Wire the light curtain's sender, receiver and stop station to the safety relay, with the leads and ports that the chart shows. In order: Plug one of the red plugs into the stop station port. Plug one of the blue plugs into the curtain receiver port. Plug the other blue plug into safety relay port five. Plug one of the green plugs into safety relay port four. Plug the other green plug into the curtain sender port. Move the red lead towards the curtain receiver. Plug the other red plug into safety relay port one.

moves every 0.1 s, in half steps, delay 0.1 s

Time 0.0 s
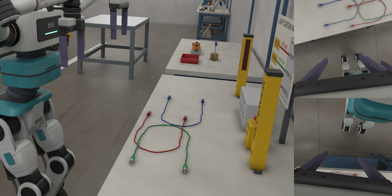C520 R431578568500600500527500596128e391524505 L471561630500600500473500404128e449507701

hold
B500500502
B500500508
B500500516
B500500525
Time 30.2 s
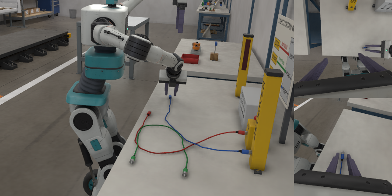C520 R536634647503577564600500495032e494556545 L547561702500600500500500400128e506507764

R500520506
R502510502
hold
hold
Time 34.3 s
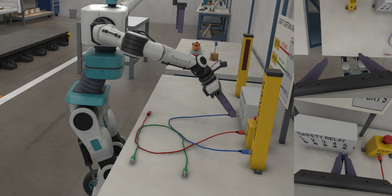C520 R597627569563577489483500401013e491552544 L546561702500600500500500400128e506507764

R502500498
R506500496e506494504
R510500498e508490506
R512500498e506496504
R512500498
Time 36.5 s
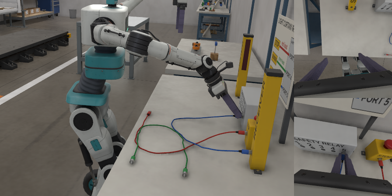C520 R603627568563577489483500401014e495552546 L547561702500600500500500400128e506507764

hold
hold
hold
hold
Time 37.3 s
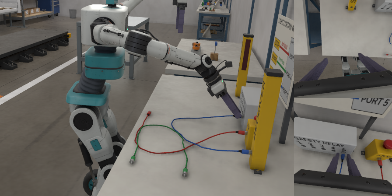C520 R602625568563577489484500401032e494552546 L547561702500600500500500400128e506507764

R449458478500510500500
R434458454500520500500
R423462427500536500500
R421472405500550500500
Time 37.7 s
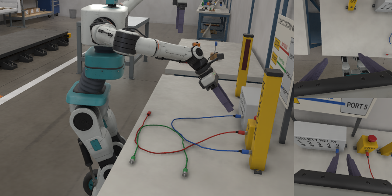C520 R589616560562576482472500404032e484550540 L546561702500600500500500400128e506507764

R422482395500558502500e449498484
R424492389500560502500e464500489
R426498386500564500500e472504493
R426504384500566500500e482506495
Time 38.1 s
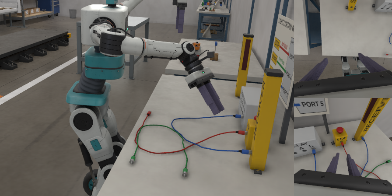C520 R572613537549577458435500424032e472551536 L546561702500600500500500400128e506507764

R426508384498566502500e490502498
R428514386498566502500
R430516388498566500500
R430524390500566500500
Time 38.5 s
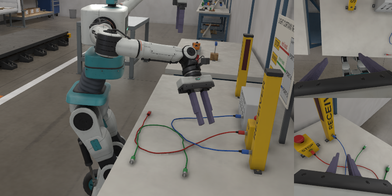C520 R556615512523577440406500465032e469552535 L546561702500600500500500400128e506507764

R432530394500566502500
R443532408498558502500
R455536425498546500500
R470536447498532500500
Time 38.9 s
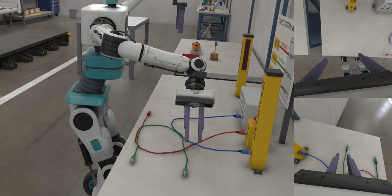C520 R542622491493577436401500511032e473552536 L547561702500600500500500400128e506507764

R483532471498516500500
R494522486
R498508494500500500500
hold
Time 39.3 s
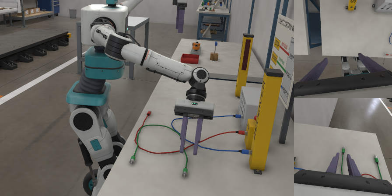C520 R539627485486576437402500522032e477554538 L546561702500600500500500400128e506507764

hold
hold
hold
R498504490
R495508478
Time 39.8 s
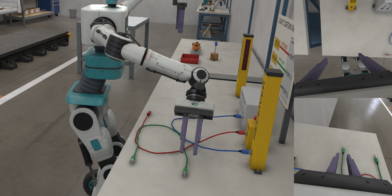C520 R539627484486577437402500522032e477554538 L546561702500600500500500400128e506507764

R493516466
R491524458500498500500
R491530462e506504502
R495532472e514500504
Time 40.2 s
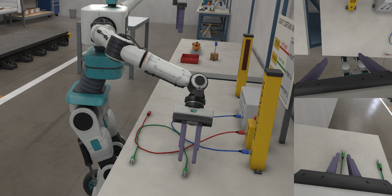C520 R537632477486577437402499521032e478555538 L546561702500600500500500400128e506507764

R499528484e512504506
R500520494
R498512498
hold
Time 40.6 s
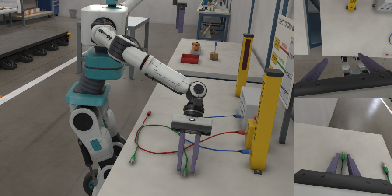C520 R536637474486576437402500521032e480556539 L546561702500600500500500400128e506507764

hold
R500500500500500500468
hold
hold
hold
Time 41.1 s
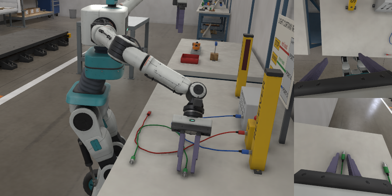C520 R536637473486576437402500521026e480556539 L546561702500600500500500400128e506507764

hold
hold
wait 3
R502484504
R504466508
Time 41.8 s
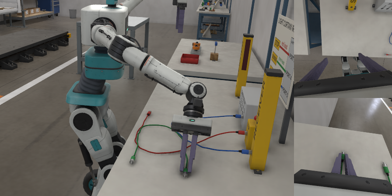C520 R536637474486576437402499521013e480556539 L546561702500600500500500400128e506507764

R511450524500494500500
R518442543500488500500
R530444567500480500500
R541452587500472500500
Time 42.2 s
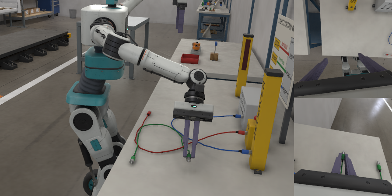C520 R540626481491577436401500514013e476554537 L546561702500600500500500400128e506507764

R545464596500466502500
R547474600500462502500
R550480602500458500500
R552484604502454500500
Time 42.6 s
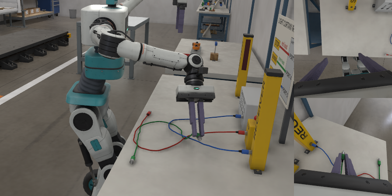C520 R550618502509576436401500486013e471552536 L546561702500600500500500400128e506507764

R552490606502452500500
R552494608502452500500e508492504
R552496608502452500500e516488505
R554498608500450500500
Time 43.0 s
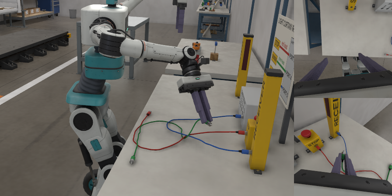C520 R561616526531576443412500452013e472552536 L546561702500600500500500400128e506507764

R554502608500448500500
R554502610502448500500
R556504610502450500500
R556508608502452500500
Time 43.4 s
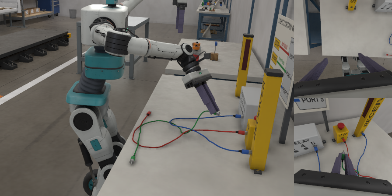C520 R574616550550576459437500422013e477550538 L546561702500600500500500400128e506507764

R558514606500452500500e547492520
R561520600500454500500e547492520
R563526586502460500500e549498524
R560532566502468500500
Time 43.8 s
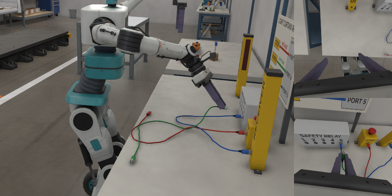C520 R587619573561577479468499405013e487549542 L546561702500600500500500400128e506507764

R553530538502480500500
R541526515
R528518501500498498500
R518512497
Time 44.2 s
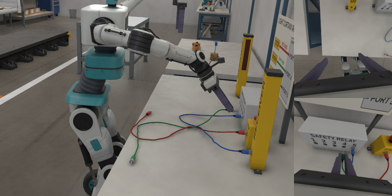C520 R598626580563577487480500402013e496550547 L546561702500600500500500400128e506507764

R510506496
hold
R500500500
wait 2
R506498498
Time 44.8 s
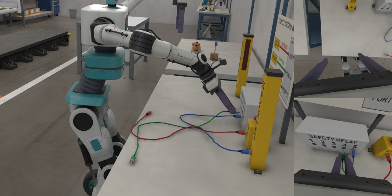C520 R599627580563576487480500402013e498551548 L546561702500600500500500400128e506507764

R514498498500498500500
R514498498
R512500498500498500500
R514498498
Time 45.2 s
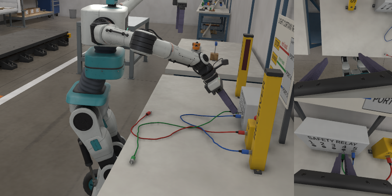C520 R601627579563576488481500402013e499551549 L546561702500600500500500400128e506507764

R516498497
R518498497
R522498495
R524498495
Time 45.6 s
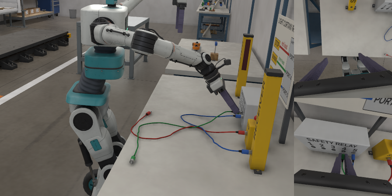C520 R603627579562577488482500402013e500551550 L546561702500600500500500400128e506507764

R526498495
hold
hold
hold
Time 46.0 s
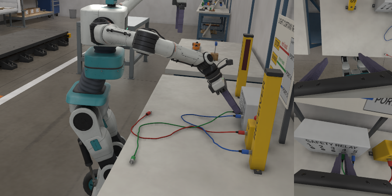C520 R605627579562578488481500402013e501551551 L546561702500600500500500400128e506507764

R512496498
R504496498
R500496500
R498496500
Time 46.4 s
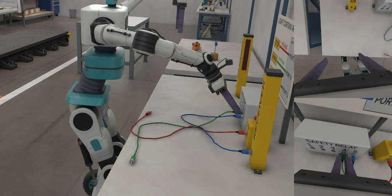C520 R605627579562577488482499402013e501551550 L546561702500600500500500400128e506507764

hold
hold
R500500500
hold
hold
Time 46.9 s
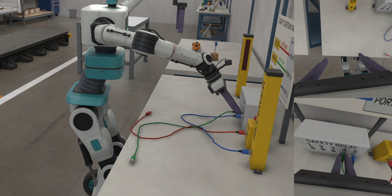C520 R604627579563577488482500402013e500552550 L547561702500600500500500400128e506507764

hold
R498500500500500500519
hold
hold
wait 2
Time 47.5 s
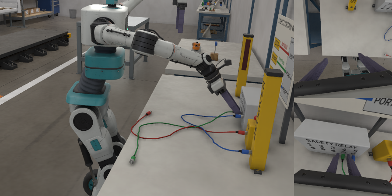C520 R604627579563576488482500402032e500552550 L546561702500600500500500400128e506507764

hold
R496494500
R484482501
R466470495500502500500
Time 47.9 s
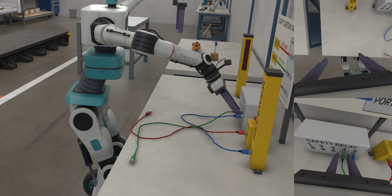C520 R604626579563576488482500402032e500552550 L546561702500600500500500400128e506507764

R447464486500504502500
R429462472502510504500
R408466455502522508500
R396472442504532512500
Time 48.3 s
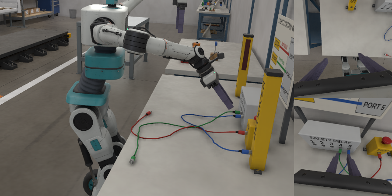C520 R593619575562577486478500402032e490550544 L546561702500600500500500400128e506507764

R394480434504538514500
R393488428504540514500
R393496424506542514500
R393498422506546512500
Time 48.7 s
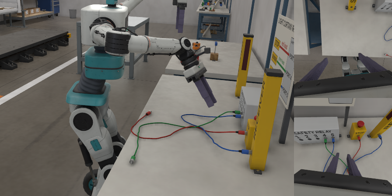C520 R570614562550583474453500412032e474550537 L546561702500600500500500400128e506507764

R395502422506546510500
R395504422504546508500
R395506420502548504500
R397508418500550502500e424526501 Le500500500
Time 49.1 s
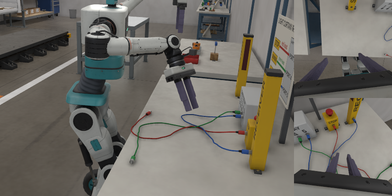C520 R546614545534587464427501432032e457554534 L546561702500600500500500400128e506507764

R399510415496550500500
R401512417494548498500
R399516415490550498500
R401520415488550498500e444514514
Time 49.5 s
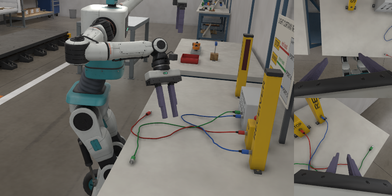C520 R524616527519586453407501463032e440560535 L546561702500600500500500400128e506507764

R405524417484548499500e452512514
R413528423484546501500e468510511
R430530434486538500500
R452532450488528500500
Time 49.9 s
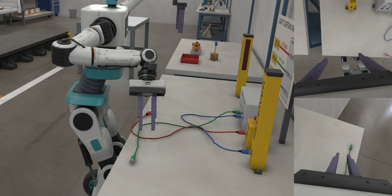C520 R503621509500580440400500499032e429562538 L546561702500600500500500400128e506507764

R473530469492516502500
R489520484496506502500
R496510494
hold
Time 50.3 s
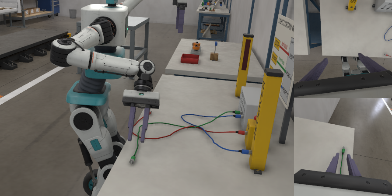C520 R496627501491576436401500514032e428562538 L547561702500600500500500400128e506507764

hold
hold
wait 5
R500502490500502500500
R499508478
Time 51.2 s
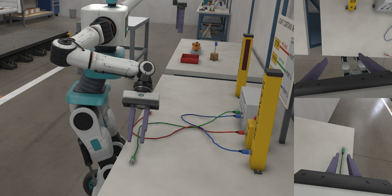C520 R496628501491576436401500513032e428562538 L546561702500600500500500400128e506507764

R497516466500502500500
R495524458500504500500
R495530460
R497532470e506504498
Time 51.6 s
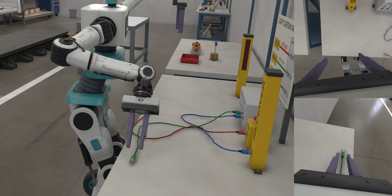C520 R495631494489576436401499516032e429561538 L546561702500600500500500400128e506507764

R497528484e502508500
R500520494e502506500
R500510498e500500500
Re500500500
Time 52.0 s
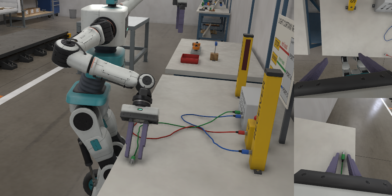C520 R495637490489576436401500516032e431562537 L546561702500600500500500400128e506507764

hold
R500500500500500500468
hold
hold
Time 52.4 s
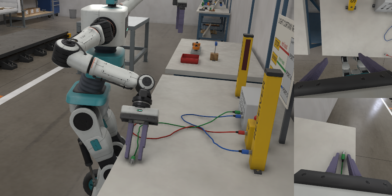C520 R495637490489576436401500516029e431562537 L546561702500600500500500400128e506507764

hold
hold
hold
R504484504
R510466512
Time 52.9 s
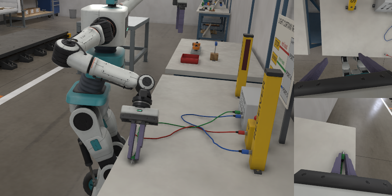C520 R495637490489576436401499516014e431562537 L546561702500600500500500400128e506507764

R523456529
R540452549502496500500
R556454568504490500500
R563460582504488500500
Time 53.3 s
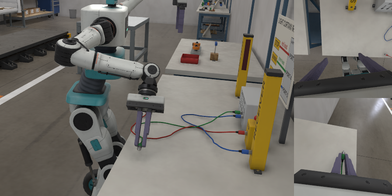C520 R501627498491577437401500514014e433561537 L546561702500600500500500400128e506507764

R567468590504484500500
R569474592506482500500
R567478594506480500500
R567482596506478500500
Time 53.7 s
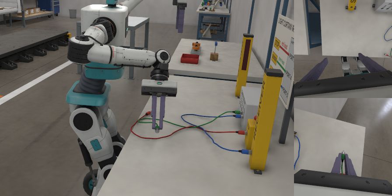C520 R516620518499579439400500501014e445558534 L546561702500600500500500400128e506507764

R565486598506478500500
R565488600506478500500
R565490600506476502500
R565490600506474502500e587472519
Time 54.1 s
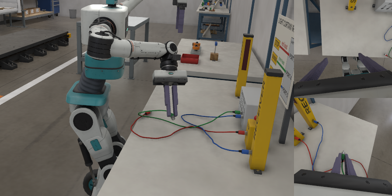C520 R531617539509581442401500484014e462553534 L546561702500600500500500400128e506507764

R563492600506474502500e585470523
R564492602506472500500e583470531
R562496602506472500500
R562496602504472500500
